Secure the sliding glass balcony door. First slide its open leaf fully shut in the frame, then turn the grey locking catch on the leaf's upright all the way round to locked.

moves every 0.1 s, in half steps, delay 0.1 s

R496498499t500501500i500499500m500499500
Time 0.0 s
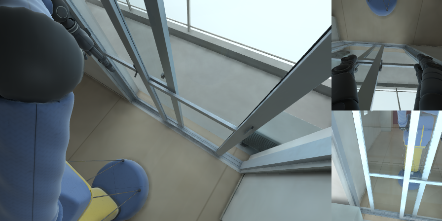C566 R395643382500600500419500559152t500408677i515590678m485590678e447536286

R501500496502502500500t500509500i500491500m500491500
R509504490504504499500t500512500i500488500m500488500
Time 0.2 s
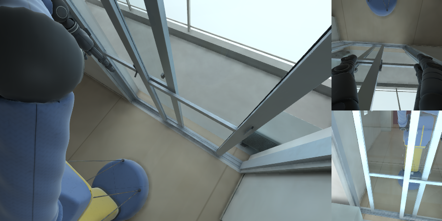C566 R395643381499600500419500559152t500409677i515589678m485589678e447536286

R523508480508506501500t500511499i500489499m500489499
R539516469512512502500t500508499i500490499m500490499
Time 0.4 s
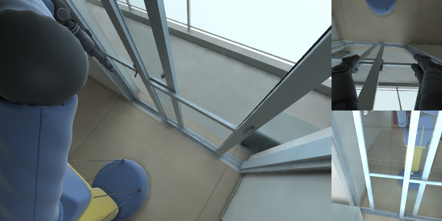C566 R396643380500600502420499561139t500418677i515580679m485580679e449536285

R558524458519516503500t500507500i500489500m500489500e594530432
R572528447523520504500t500506500i500488500m500488500e607536411
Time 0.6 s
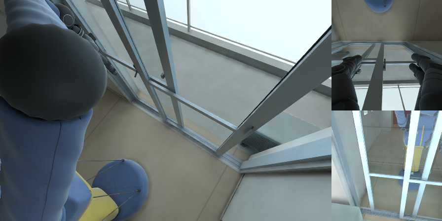C566 R401646377499600507424495564128t500423676i515574678m485574678e456538280

R579530440525522506500t500506500i500488500m500488500e612542396
R581534440525524506500t500507500i500488500m500488500e608550393
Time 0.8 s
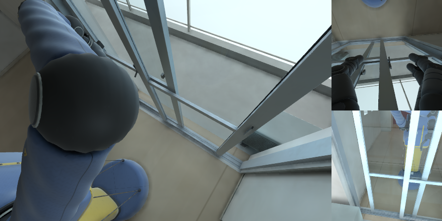C566 R410649371498599516429488569117t500427677i515566678m485566678e467541270

R581536440525524504500t500508500i500488500m500488500e597554390
R580536442525524504500t500508500i500488500m500488500e591558387
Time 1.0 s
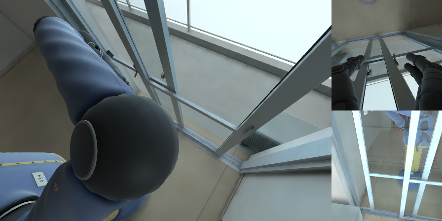C566 R419653365498597526436479574105t500431677i515559678m485559678e479546259

R579534440527524504500t500509500i500488500m500488500e584562383
R581534440527524504500t500509500i500495500m500495500e577566378
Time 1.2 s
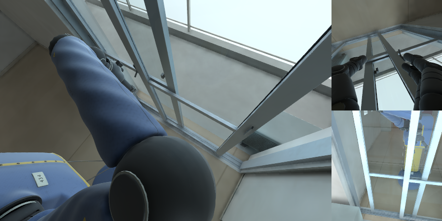C566 R428657359499594535443471577093t500436677i515552678m485552678e488552247

R581536440525524504500t500510500i500495500m500495500e569574377
R581536440525524504500t500510500i500496500m500496500e562580374
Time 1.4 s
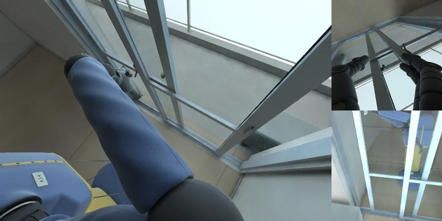C566 R437661353502590544450462578083t500442677i515548678m485548678e496558234

R581536440527524504500t500510500e553588371
R581534440527524502500t500503500i500496500m500496500e547592366
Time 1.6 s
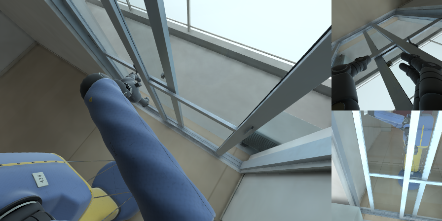C566 R446665346504585552458454578075t500448677i515545678m485545678e503566221

R579536440525524502500t500513498i500488498m500488498e538596366
R578536442525524504500t500504500i500497500m500497500e526598366
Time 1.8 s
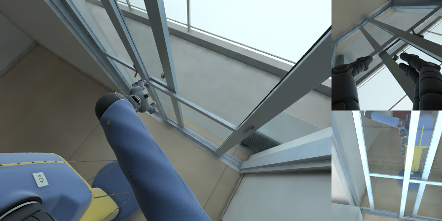C566 R453668342507581558464448577070t500451677i515544678m485544678e508575207

R576534445525524504500t500515498i500492499m500492499
R576534443525522504500t500497501i500506501m500506501
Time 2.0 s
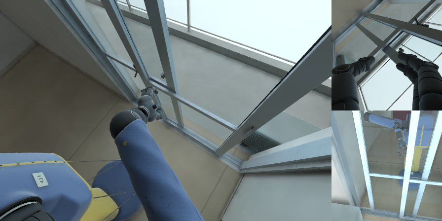C566 R464673334513574566473439574058t500458676i515538677m485538677e511585193

R576534445525522502500
R576534445525524502500
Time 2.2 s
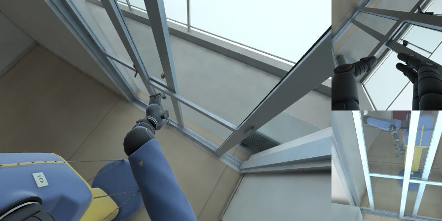C566 R472677328517568571480432570057t500460676i515539678m485539678e512596179

R576534445525524504500e468602355
R578536442527522504500e457596355
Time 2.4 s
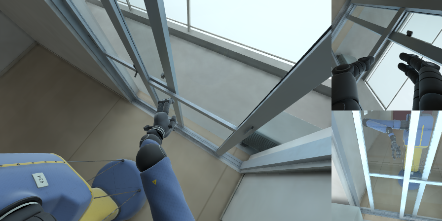C566 R481681323523562575487426566065t500455677i515543678m485543678e510608165

R580536442527524504500
R580536442527524504500
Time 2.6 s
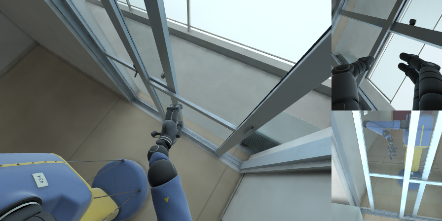C566 R490685317529555578494420559066t500455677i515543678m485543678e506617151

R580536442529524503500
R580538442529524503500
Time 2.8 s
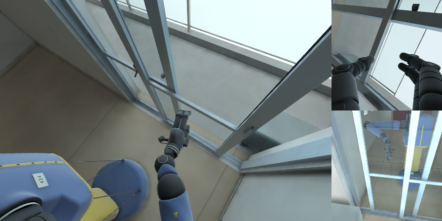C566 R498688310535548580500414552066t500455677i515543678m485543678e501625138

R581536442527524504500
R578536444527524504500
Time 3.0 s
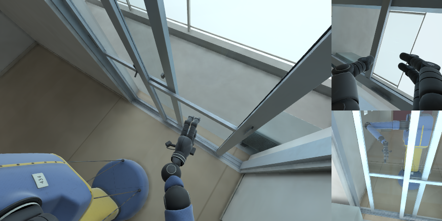C566 R507693304542541581506410543066t500455677i515543678m485543678e495630129

R575532449527522502500
R564528457522518500500
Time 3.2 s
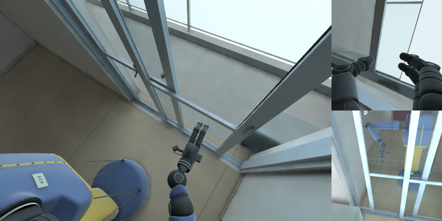C566 R516696298548534581511406533066t500455677i515544678m485544678e491633123

R549522465518514501500
R529514479512510500500
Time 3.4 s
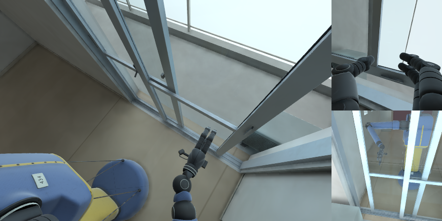C566 R523699293553529580513404526066t500455677i515544678m485544678e490633121

R514506489508506499500
R506498497504504499500
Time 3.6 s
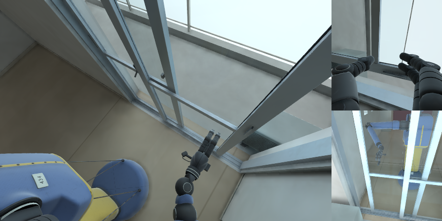C566 R526701291555526579514403521066t500455677i515544678m485544678e489633121

hold
R496496501
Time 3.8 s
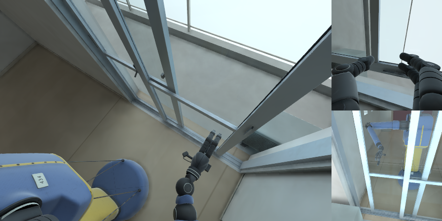C566 R527701291556525579514403520066t500455677i515544678m485544678e490633122

hold
hold
hold
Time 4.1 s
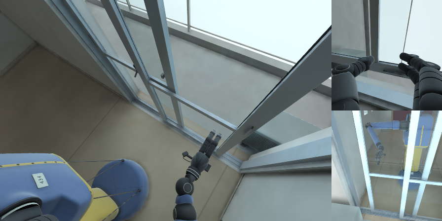C566 R527701291556525579514403520066t500455677i515544678m485544678e490633122

R494496501
R494494501
hold
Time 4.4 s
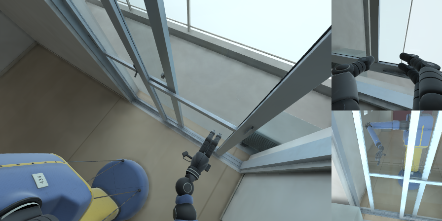C566 R527701291556525579514403520066t500455677i515544678m485544678e490633122

R496496501
hold
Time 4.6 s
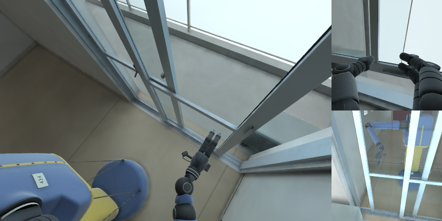C566 R526701291556525579514403520066t500455677i515544678m485544678e490633122

hold
R502496502
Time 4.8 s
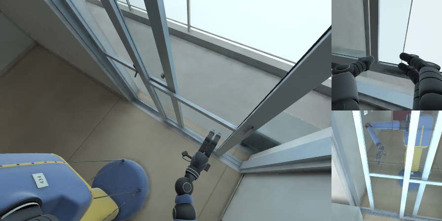C566 R526701291556525579514403520066t500455677i515544678m485544678e490633122

R511496504
R528498510
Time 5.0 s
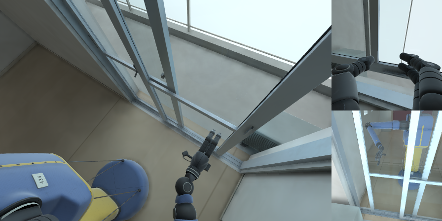C566 R527700292556525579514403520066t500455677i515544678m485544678e490633122

R545500517
R561498522
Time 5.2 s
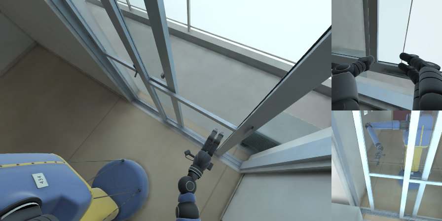C566 R531701293556525579514403520066t500455677i515544678m485544678e491633123

R569498525
R569498523
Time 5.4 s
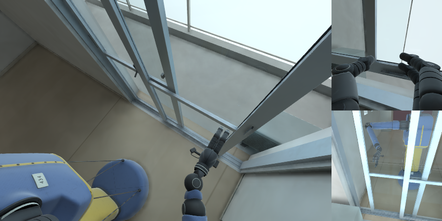C566 R538701296556525579514403520066t500455677i515544678m485544678e493633126

R560498518
R550498510500502500500
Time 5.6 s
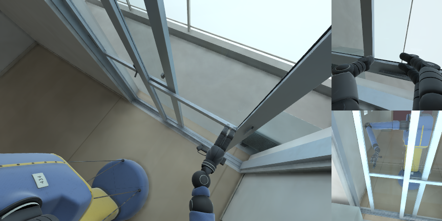C566 R546701298556525579514403520066t500455677i515544678m485544678e495632129

R541498501
R535496492
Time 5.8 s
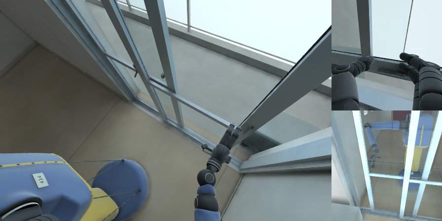C566 R551702299556525579515403520066t500455677i515544678m485544678e496632131

R530494485
R525496482
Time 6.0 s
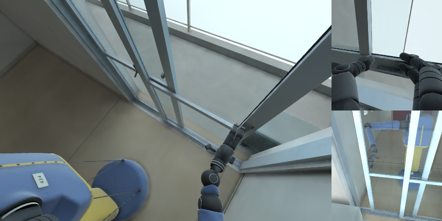C566 R555702298557525579515403520066t500455677i515544678m485544678e496632131

R523496480
R529496477
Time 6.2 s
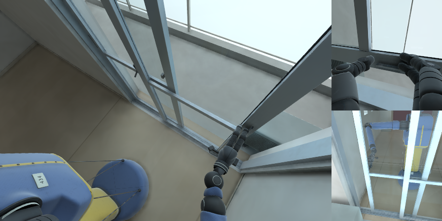C566 R558702296556525579515403520066t500455677i515544678m485544678e495632129

R541496469
R563498455
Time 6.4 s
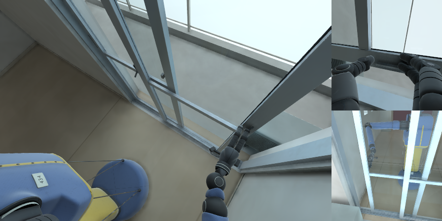C566 R559701295555525579513403521065t500455677i515544678m485542678e495632129

R581498440
R592498430m500503501
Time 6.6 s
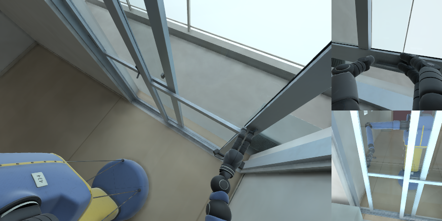C566 R564701292555525580512403522065t500455677i515544678m485542678e494632127

R596498429m500503501
R588496434
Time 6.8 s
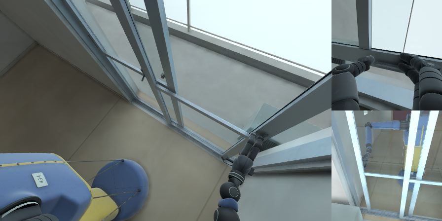C566 R573702285556525579512403522066t500455677i515544678m485543678e492632124

R581494442m500502500
R573494449
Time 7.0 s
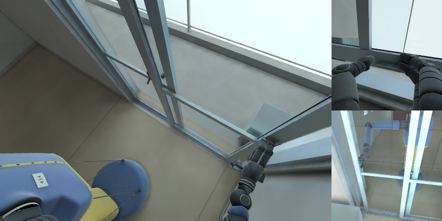C566 R582702278556525579513403521067t500455677i515544678m485544678e490632122

R565494453
R558496458
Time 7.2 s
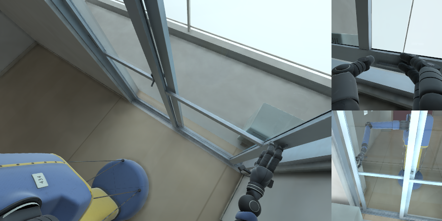C566 R588702274556525579513403521066t500455677i515544678m485543678e490632121

R551496463
R539496469
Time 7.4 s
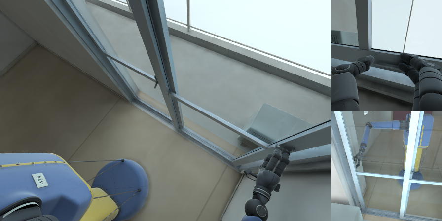C566 R593702271556525579513403521066t500455677i515544678m485543678e489632121

R529494477
R522494484m500503501
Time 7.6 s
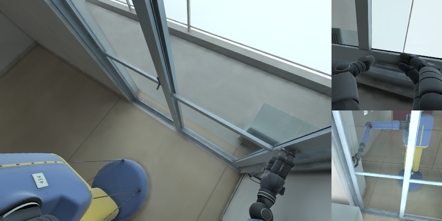C566 R596702268556525579513403521066t500455677i515544678m485544678e489632121

R516494487
R516496487
